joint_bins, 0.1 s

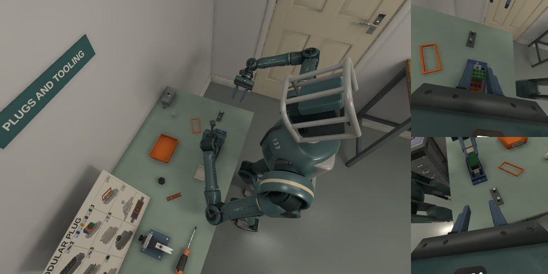R joints 79 97 -100 106 -35 63 -96, 341 -342 114, 13 80 -58, 99 -16 -1, 42. L joints 42 20 -56 108 -109 66 -27, 378 -94 92, -4 -77 -63, -100 4 1, 29. Torso joints 383. Base. Camera 257 521 1096, 15 -48 -86, -94 -33 2

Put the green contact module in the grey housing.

128 128 128 128 128 128 128 97 127 128 128 128 128 127 127 0 128 128 128 128
